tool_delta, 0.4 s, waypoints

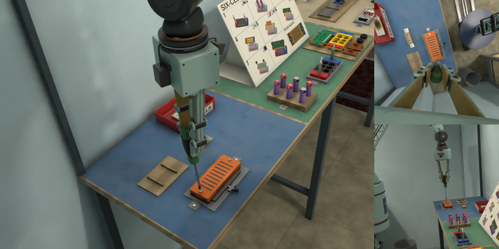R -35 571 643, -1 100 0, 45 1 -89, 30. Base. Camera 771, -5 63 77, 100 8 0

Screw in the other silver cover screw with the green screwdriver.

R500502499498500430470 B500500500
